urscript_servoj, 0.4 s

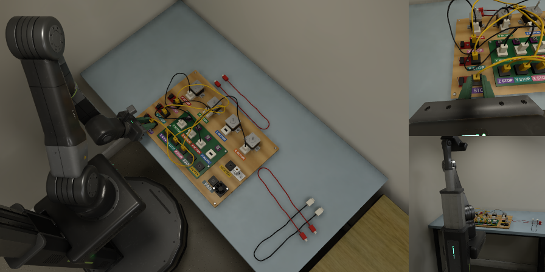R joints -44 44 133 47 -40 -3, 371 91 44, 67 -1 -74, -1 -100 1, 21. Torso joints 431. Base. Camera 230 -498 1237, 20 32 -93, 74 -67 -7
servoj([-0.7654, 0.7734, 2.3282, 0.8186, -0.7050, -0.0579])
rq_move(207)
set_torso([0.431])
set_base([0.000, 0.000, 0.0000])

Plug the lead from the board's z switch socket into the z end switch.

servoj([-0.7621, 0.7385, 2.3406, 0.8178, -0.7023, -0.0621])
rq_move(193)
